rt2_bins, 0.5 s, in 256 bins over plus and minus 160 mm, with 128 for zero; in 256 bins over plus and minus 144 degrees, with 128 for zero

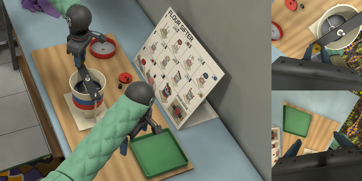R 858 -54 216, -1 0 -100, -55 -84 0, 110. L 653 315 195, 0 0 -100, -41 -91 0, 27. Base. Camera 779 -906 1369, 5 68 -73, 100 0 7

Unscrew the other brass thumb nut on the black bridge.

0 128 128 128 128 128 128 0 127 128 128 128 128 147 255 128 128 128
